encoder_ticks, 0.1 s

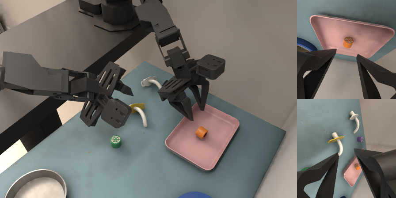R joints 51 37 75 32 28 40, 424 59 910, 23 68 -70, 12 70 71, 34. L joints 37 39 67 -21 46 39, 586 134 903, 54 -9 -84, 15 99 0, 44. Camera 716 -282 1391, -38 57 -73, 83 56 1
2627,2464,2906,2411,2370,2507,34,2474,2492,2807,1811,2576,2496,44

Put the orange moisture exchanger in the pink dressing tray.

2626,2445,2917,2406,2376,2512,34,2475,2476,2814,1817,2585,2487,44
